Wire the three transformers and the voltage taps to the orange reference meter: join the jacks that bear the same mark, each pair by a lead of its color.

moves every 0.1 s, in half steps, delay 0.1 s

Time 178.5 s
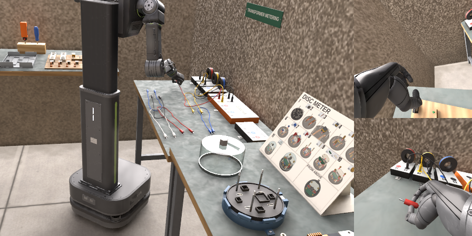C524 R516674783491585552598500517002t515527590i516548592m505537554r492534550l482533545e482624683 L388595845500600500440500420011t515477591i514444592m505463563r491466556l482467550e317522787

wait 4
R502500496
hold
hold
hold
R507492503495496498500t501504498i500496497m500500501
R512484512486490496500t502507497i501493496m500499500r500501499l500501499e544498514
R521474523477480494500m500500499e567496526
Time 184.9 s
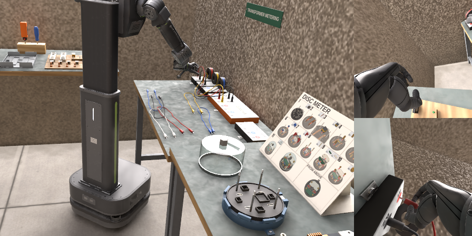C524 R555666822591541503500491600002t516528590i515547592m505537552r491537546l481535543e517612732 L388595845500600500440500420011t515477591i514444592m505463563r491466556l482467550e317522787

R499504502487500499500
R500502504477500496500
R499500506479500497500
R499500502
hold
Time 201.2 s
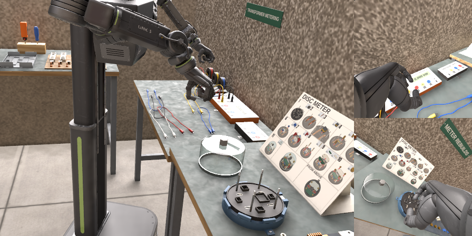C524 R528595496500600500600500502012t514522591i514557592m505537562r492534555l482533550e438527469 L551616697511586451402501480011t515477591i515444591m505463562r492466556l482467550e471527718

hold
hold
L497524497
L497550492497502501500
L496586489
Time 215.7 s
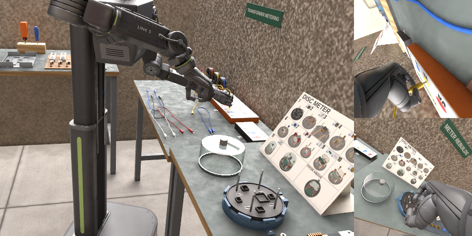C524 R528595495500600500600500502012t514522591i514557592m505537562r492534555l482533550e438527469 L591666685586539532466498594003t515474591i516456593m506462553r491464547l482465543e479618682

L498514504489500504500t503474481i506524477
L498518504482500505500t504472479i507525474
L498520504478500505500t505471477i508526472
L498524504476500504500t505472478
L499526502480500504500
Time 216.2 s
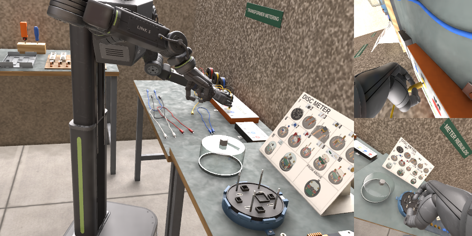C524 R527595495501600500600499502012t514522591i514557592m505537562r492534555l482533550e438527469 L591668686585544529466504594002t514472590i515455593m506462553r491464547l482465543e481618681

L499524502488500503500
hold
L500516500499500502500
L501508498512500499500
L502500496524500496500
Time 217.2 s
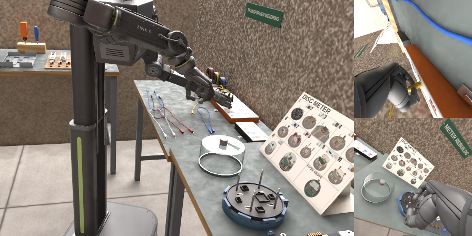C524 R527595495500600500600500502012t514522591i514557592m505537562r492534555l482533550e438527469 L591670686586542530466502594001t513471590i515454593m506462553r491464547l482465543e481619680

Lt504479485i506525479m500500499l500499500
L501496498t503482489i505521484r500499499l500499499
L500492500t502487492i504517488
L500492500t501491495i503513492
L500490500500500500500t500493496i502510494
Lt500494497i502508496
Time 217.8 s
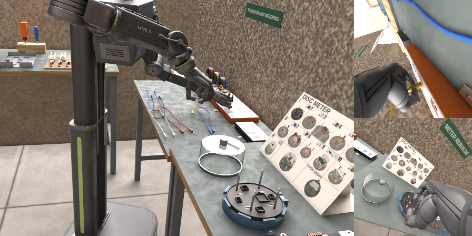C524 R528595495500600500600500502012t514522591i514557592m505537562r492534555l482533550e438527469 L591669686585542530466502594002t514473591i516455593m506462552r491463546l481464542e481619680

Lt499495497i501507496m500500501r500500501l500501501
Li500506497
Lt498496498m500500502r500501502l501501502
Li501505497m500501502r500501502
Lt499497498m500501503r500501502l501501502
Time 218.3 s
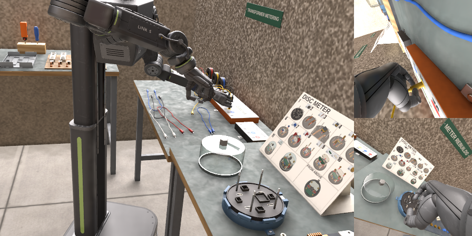C524 R528595495500600500600500502012t514522591i514557592m505537562r492534555l482533550e438527469 L591669685585542530466502594003t515474591i516455593m506462553r491464547l481465543e481619681

Lr500501502e502502495
Li501505498m500500502l500500502e503510479
Lt499497499m500500502r500500502e505516465
L494494499t499498499i500503499m500500501r500500501e499518464
L483492494t500499500i500500499m500500499r500500499l500500499
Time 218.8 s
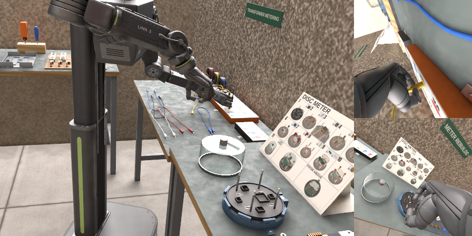C524 R528595495500600500600500502012t514522591i514557592m505537562r492534555l482533550e438527469 L591668685586542530466502594003t515474591i516455593m506463556r491465550l482466546e481620678

L468480492t500501500i500499500
L454460486t500502500i500498500
L447442480499496506500t500503500i500495500m500500501r500500501l501501500
L449436468495490515500t499507500i499489499m500500504r500501503l500500501e427468563
L459444459490482522500t499504500m500500505r500501504l500500503
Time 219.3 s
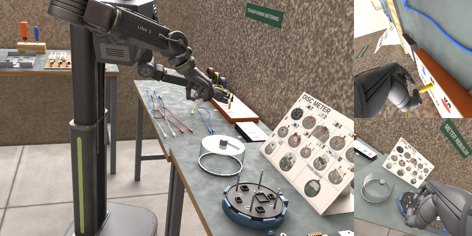C524 R528595495500600500600500502012t514522591i514557592m505537562r492534555l482533550e438527469 L583661683584544532464501593007t515477591i516452593m506463556r492465550l482466545e471621678

L472464454486476526500t499501499i499494499m500500505r500501504l500500503
L484482458482472529500t500497500r500500503
L488496464481470533500
L487502466481470533500m500500501r500500501l500500501
L487504466479470532500r500500501
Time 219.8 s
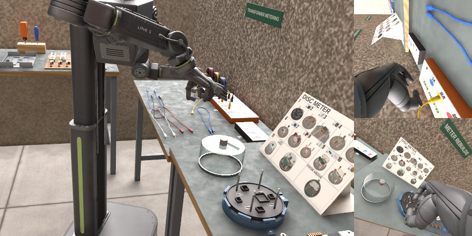C524 R528595495500600500600500502012t514522591i514557592m505537562r492534555l482533550e438527469 L578656674566564539448502585012t514478591i514444592m506463561r492466555l482466548e464622676

L487506466478470529500
L487506466476470529500l501500501e521512459
L487506466476472529500e519504487
L487508466474472528500e520502496
L488508468473472525500l500501501e519500498
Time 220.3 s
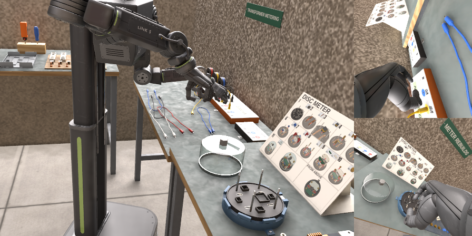C524 R528595495500600500600500502012t514522591i514557592m505537562r492534555l482533550e438527469 L575658666541583538430501572011t514477591i514444592m506463562r492466555l482467549e468626663

L489508466471470524500e519502493
L489508466471472524500e518500499
L489508466470472523500e516500499
L488508468469472521500e513498506
L485510469468472518500e508500497
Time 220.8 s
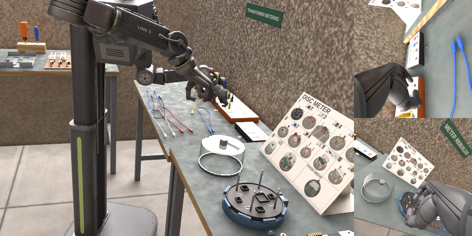C524 R528595495500600500600500502012t514522591i514557592m505537562r492534555l482533550e438527469 L572661658518595525417501555011t514477591i514444592m506463562r492466555l482467550e472626663

L485512469468472518500e505502494
L486510467467472516500e503500497
L486510467467472516500e502500501
L487510470466472513500e497498507
L485512471464472512500e493502497
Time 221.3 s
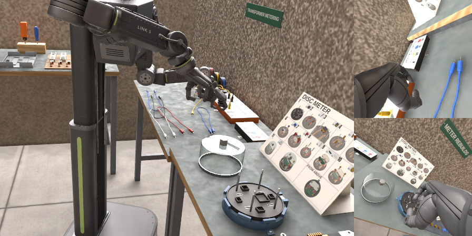C524 R528595495500600500600500502012t514522591i514557592m505537562r492534555l482533550e438527469 L568663650502600504407501536011t514477591i514444592m506463562r492466555l482467550e473626662

L485512471465472510500e488500497
L483512470463472509500e485502495
L485512469464470508500e480500504
L485512469463470505500e477500503
L483512470463472503500e473498505
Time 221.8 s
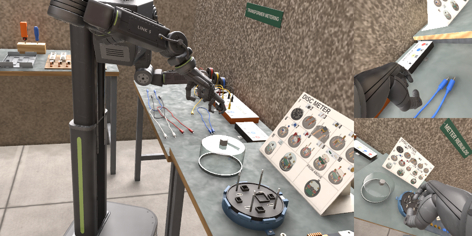C524 R528595495500600500600500502012t514522591i514557592m505537562r492534555l482533550e438527469 L565666643497597476401500515011t514477591i514444592m506463562r492466555l482467550e470627662

L483514470463472503500e471498506
L483518470462472500500e469498506
L484526473467474500500e471498500
L485536480474480499500
L490538489483488499500
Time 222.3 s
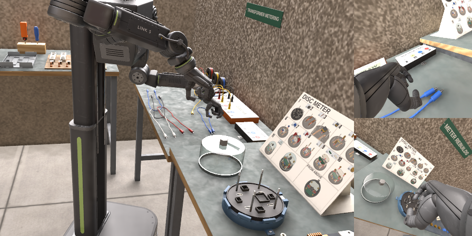C524 R528595495500600500600500502012t514522591i514557592m505537562r492534555l482533550e438527469 L562670635503588452400500494011t514477591i514444592m506463562r492466555l482467550e464626663

L494526495
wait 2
L499500502
hold
L498500499503502499500t500499499i500501499
L497502492506506501500t500498499i500502499m500500499r500500498l500500498
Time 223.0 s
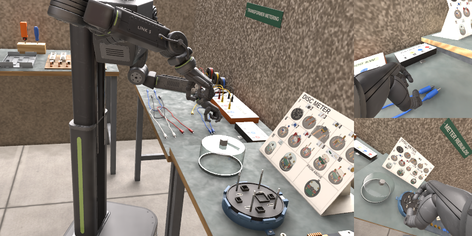C524 R528595495500600500600500502012t514522591i514557592m505537562r492534555l482533550e438527469 L562674634505585447400500490011t514477591i514444592m506463562r492466555l482467550e463626662

L498506481515514500500t500499500i500501500m499500500r500500499l501500500
L497510472522520501500t500499500i500501500m500500499r500500499l500500499
L498512466526524501500t500499500i500501500m500500498r500500499l500499499
L497512463529528500500t500501500i500500501m500500501r500500501l500500501
L496512461529528498500t500501500
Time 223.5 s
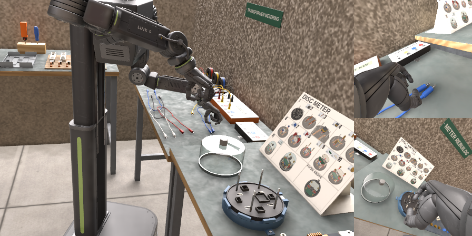C524 R528595495500600500600500502012t514522591i514557592m505537562r492534555l482533550e438527469 L561676630500590457400500501009t515475590i515445591m505463561r492466554l482467549e465627661

L496514461530530496500
L496514461528528495500e523500506
L495516463527528495500e527498512
L494520469522524495500e523498508
L495528478517518497500e517500497
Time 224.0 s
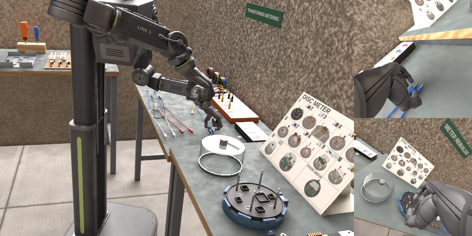C524 R528595495500600500600500502012t514522591i514557592m505537562r492534555l482533550e438527469 L560679622495598478402500522010t514476590i515445592m505463562r492466555l482467550e470627661

L497528488511510496500e510500493
hold
L498508499
hold
hold
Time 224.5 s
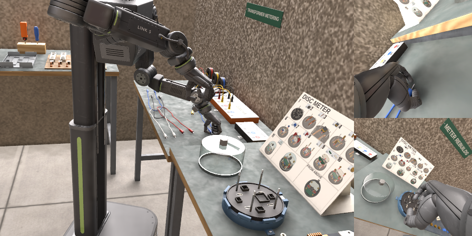C524 R528595495500600500600500502012t514522591i514557592m505537562r492534555l482533550e438527469 L560684619496599487405500530010t514476590i515445592m505463562r492466555l482467550e472627660

hold
Lt500498500i500502500
Lt500495500i500505500
hold
L497502501i500504501
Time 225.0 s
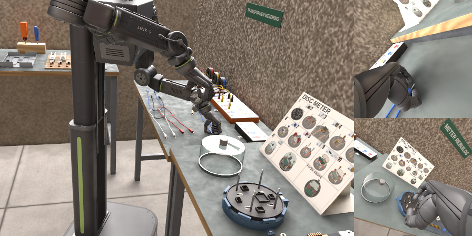C524 R528595495500600500600500502012t514522591i514557592m505537562r492534555l482533550e438527469 L560684619496599487405500530007t514475590i515447591m505463562r492466555l482467550e472627660

Li500504501
Li500504501
Lt500499500i501505500
Lt500497500i501505500
Li501505500
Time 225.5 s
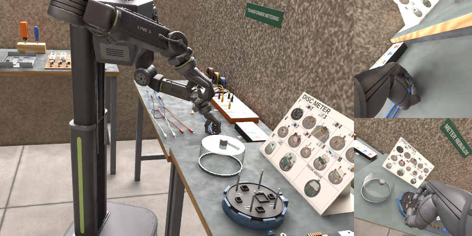C524 R528595495500600500600500502012t514522591i514557592m505537562r492534555l482533550e438527469 L560684618496599487405500530000t515471590i515453592m505463562r492466555l482467550e472627660

Lt500496500i500502500
Lt500499499i500501499l500500499
Lt501496498i501504497m500500498r500500498l500500498
Lt501494497i501506496m500500497l501500498
L493498497499494502500r500500497l501500498
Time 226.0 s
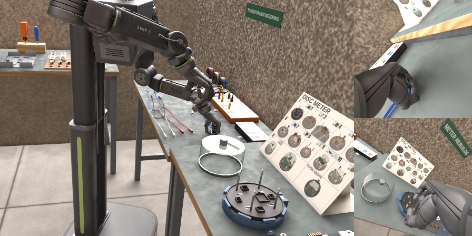C524 R528595495500600500600500502012t514522591i514557592m505537562r492534555l482533550e438527469 L560684618496599487405500530000t515469589i516456591m505463562r492466555l482467549e472627660

L486492492499486502500t501494498i501506498m500500497l501499498e483504488
L478488481500478500500t501495498i501505498m500500497r500500498e472506479
L471488476500470500500t500498499i500503499r500500498l500500498e464506473
L470492473500466500500t500499500i499502499m500500497r500500498l500500498e461504465
L469498472498464499500r500500498e463504461
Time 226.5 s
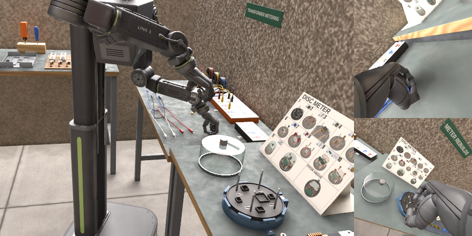C524 R528595495500600500600500502012t514522591i514557592m505537562r492534555l482533550e438527469 L557683616497599487402500519000t515468589i517457591m505463557r492466552l483467547e468628657

L473506477500468500500r500499498l500499499e470502464
L478508481500476500500t501496499i500503499e478502472
L487506490500486500500e488500483
Le493500492
hold
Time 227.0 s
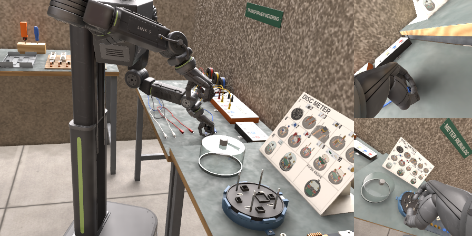C524 R528595495500600500600500502012t514522591i514557592m505537562r492534555l482533550e438527469 L552683611500599486400500498000t514469590i516457592m505463555r492465549l482466545e462628651

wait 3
L499500502
hold
L500500504
hold
hold
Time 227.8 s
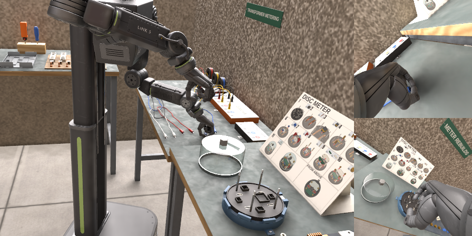C524 R528595495500600500600500502012t514522591i514557592m505537562r492534555l482533550e438527469 L552683611500599486400500497000t514469590i516457592m505463555r492465549l482466545e462628650

L499500502
hold
Lt501498499i501502499
Lt500499500i500501500
Lt500501500i500499500
Lt500502500i499498500
Lt500503500i499497500
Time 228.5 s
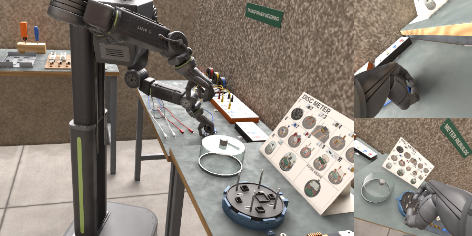C524 R528595495500600500600500502012t514522591i514557592m505537562r492534555l482533550e438527469 L552683611500599486400500497000t514469590i516456592m505463555r492465549l482466545e462628650

Lt500503500i499497500
Lt500509500i499489500m500500502r500500502l500500501
Lt500512501i498486499r500502503l500500502
Li498487499m500502504l500500503
Lt500504500m500500505r500501503
